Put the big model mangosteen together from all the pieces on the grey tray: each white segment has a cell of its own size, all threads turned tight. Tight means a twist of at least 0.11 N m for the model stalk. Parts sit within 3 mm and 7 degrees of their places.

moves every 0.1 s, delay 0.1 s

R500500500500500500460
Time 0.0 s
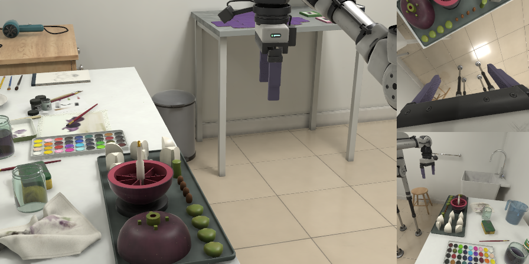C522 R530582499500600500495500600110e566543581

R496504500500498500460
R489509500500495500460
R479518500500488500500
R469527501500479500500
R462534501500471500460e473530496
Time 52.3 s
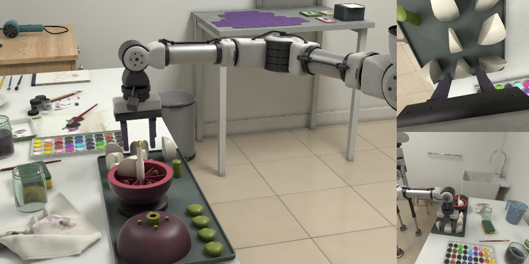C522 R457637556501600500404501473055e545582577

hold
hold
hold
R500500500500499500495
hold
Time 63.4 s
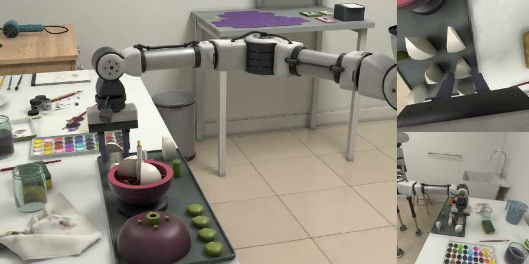C522 R445637537500600500404500473041e532579563

R508465493500514500500
R515460487500522500500e508479507
R523460479500528500500e510477509
R530465472500532499500e511479509
R534472467499534499500e511483509
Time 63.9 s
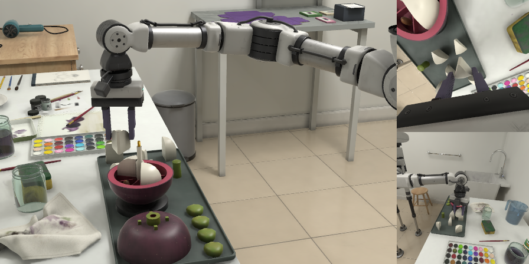C522 R451619532500600501400500503041e536571566

R536479464499535499500e511485508
R536484461500534500500e509487506
R533490460500531499500e504490501
R527495462499525499500e499492497
R517501467499518499500e495497494
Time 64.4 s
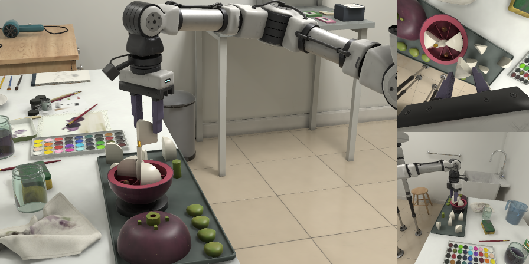C522 R470608514500600501420499560041e540563570

R506504476500512500500e493498492
R500505486500507500500
R499502494
hold
hold
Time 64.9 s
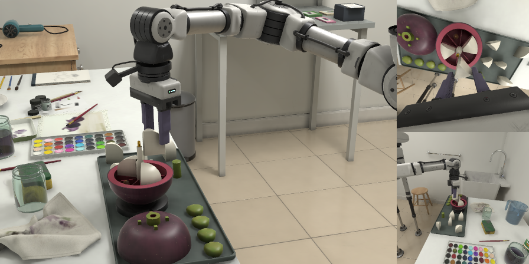C522 R474610503500600501434500575041e538562567

R499508500
R499516499
R500520499
R500518500
R500515501
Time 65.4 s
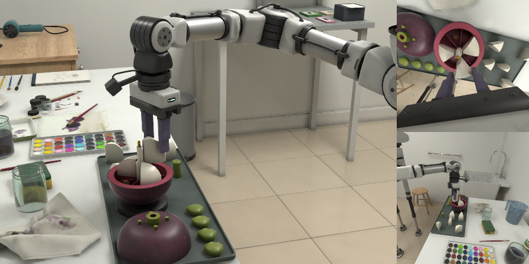C522 R474615503500600501434500575041e538565567

R500513500
R500510500e500503501
R500507500
R500506500
R500507500
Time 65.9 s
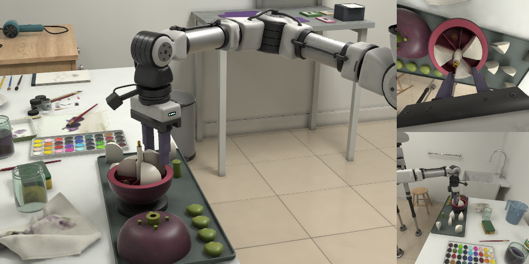C522 R474621503500600501434500575041e537568568

R500507500
R500505500
R500503500
R500502500
hold
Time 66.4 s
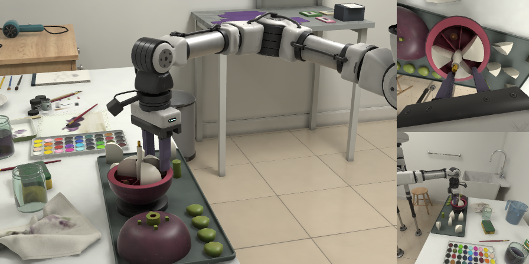C522 R474624503500600501434500575041e537569568

hold
hold
R500500500500500500510
R500500500500500500506
hold
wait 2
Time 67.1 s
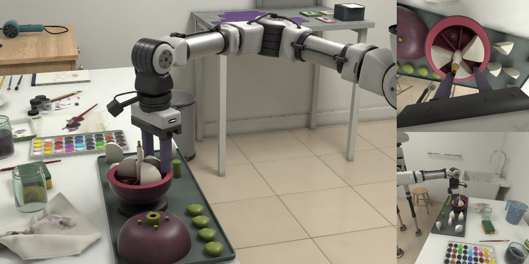C522 R474625503500600501434500575047e537569568

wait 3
R500492500500499500500
R500483501500496500500
R499474504500487500500e502486499
R497470510500478500500e504487501
R493476519500471500500e505491503
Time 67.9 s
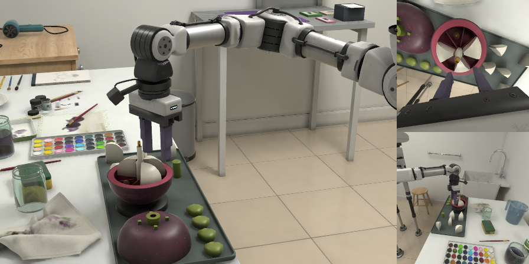C522 R474617504500600501424500565047e538566568

R490489528500467500500e507499507
R488505534500461500500e508508510
R488516538500458500500
R489523535500460500500
R490525529500467500500
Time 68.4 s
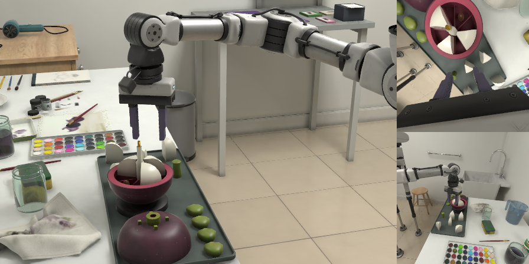C522 R468616520500600500400500504047e541568572

R493522519500477500500
R496516511500486500500e503505503
R498508505e501500501
R500502502501498500500
R500500500
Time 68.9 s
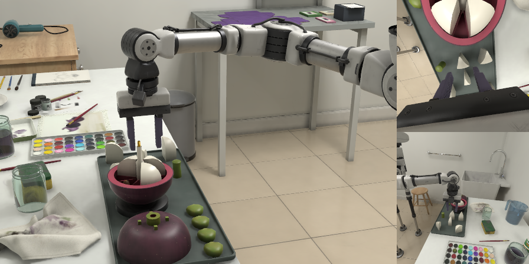C522 R465625527501600500404501474047e543574574

hold
R500502500
R500509500
R500516499
R500520499
